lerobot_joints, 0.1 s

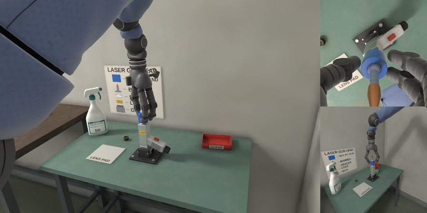R joints -26 137 13 117 -51 27 -62, 648 -468 190, 0 0 -100, -90 -43 0, 40, tips 0 -32 177, 15 31 178, -15 30 178. Torso joints 439. Base. Camera -152 -473 525, 93 -7 -36, -10 -99 -6
{"j1.pos": -26.0, "j2.pos": 137.3, "j3.pos": 12.7, "j4.pos": 116.8, "j5.pos": -50.9, "j6.pos": 26.6, "j7.pos": -62.1, "grip.pos": 26, "thumb_x.pos": 0.0, "thumb_y.pos": -31.7, "thumb_z.pos": 177.1, "index_x.pos": 15.2, "index_y.pos": 30.5, "index_z.pos": 178.1, "middle_x.pos": -15.2, "middle_y.pos": 30.3, "middle_z.pos": 177.8, "t1.pos": 439.3, "forward.pos": 0.0, "left.pos": 0.0, "turn_left.pos": 0.0}

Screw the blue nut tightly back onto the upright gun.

{"j1.pos": -25.3, "j2.pos": 139.3, "j3.pos": 10.3, "j4.pos": 117.1, "j5.pos": -47.8, "j6.pos": 27.3, "j7.pos": -85.8, "grip.pos": 26, "thumb_x.pos": 0.0, "thumb_y.pos": -31.7, "thumb_z.pos": 177.0, "index_x.pos": 15.2, "index_y.pos": 30.2, "index_z.pos": 178.0, "middle_x.pos": -15.2, "middle_y.pos": 30.0, "middle_z.pos": 177.7, "t1.pos": 439.3, "forward.pos": 0.0, "left.pos": 0.0, "turn_left.pos": 0.0}
